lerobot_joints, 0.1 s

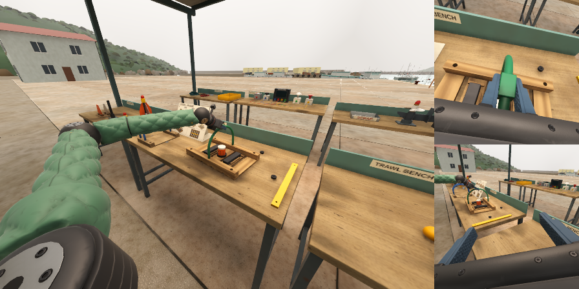R joints -7 63 37 125 -54 52 -50, 581 -456 354, 57 82 -7, 80 -53 26, 110. L joints 100 78 -98 105 -116 40 34, 860 555 218, 83 -8 -55, -10 -100 0, 23. Torso joints 530. Base. Head 37 26. Camera 131 55 539, 72 54 -45, 60 -80 0
{"right_j1.pos": -7.3, "right_j2.pos": 62.9, "right_j3.pos": 37.0, "right_j4.pos": 124.7, "right_j5.pos": -53.8, "right_j6.pos": 52.5, "right_j7.pos": -49.7, "right_grip.pos": 100, "left_j1.pos": 100.1, "left_j2.pos": 77.9, "left_j3.pos": -97.7, "left_j4.pos": 104.7, "left_j5.pos": -115.7, "left_j6.pos": 39.8, "left_j7.pos": 34.3, "left_grip.pos": 21, "t1.pos": 529.7, "forward.pos": 0.0, "left.pos": 0.0, "turn_left.pos": 0.0, "pan.pos": 36.7, "tilt.pos": 26.5}

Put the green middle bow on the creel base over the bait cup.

{"right_j1.pos": -7.3, "right_j2.pos": 62.9, "right_j3.pos": 37.0, "right_j4.pos": 124.7, "right_j5.pos": -53.8, "right_j6.pos": 52.5, "right_j7.pos": -49.7, "right_grip.pos": 100, "left_j1.pos": 98.8, "left_j2.pos": 77.9, "left_j3.pos": -97.8, "left_j4.pos": 104.8, "left_j5.pos": -117.1, "left_j6.pos": 38.7, "left_j7.pos": 35.5, "left_grip.pos": 0, "t1.pos": 529.7, "forward.pos": 0.0, "left.pos": 0.0, "turn_left.pos": 0.0, "pan.pos": 36.7, "tilt.pos": 26.5}
